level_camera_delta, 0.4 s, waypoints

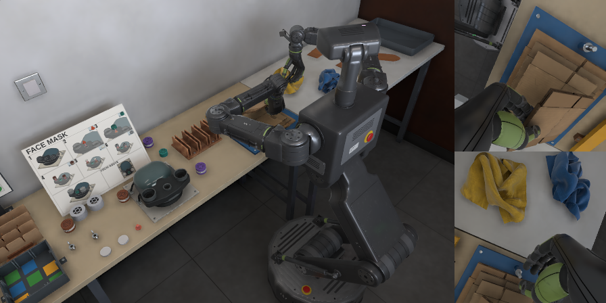R 220 958 1515, -53 79 -31, 68 62 40, 16, tips 15 31 125, 21 62 126, 4 62 125, -12 63 122, -28 65 109. L 115 991 1350, -23 48 85, -25 -87 43, 3, tips 15 -36 125, 21 -55 125, 4 -54 125, -13 -53 121, -28 -52 110. Base. Camera 1128, -5 69 73, 100 7 0

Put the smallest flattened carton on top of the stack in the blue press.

R442512464500500500501t500500500i500500500m500500500r500500500l500500500 L498531500501500503497t499482493i500511496m501508496r500501500l500500500
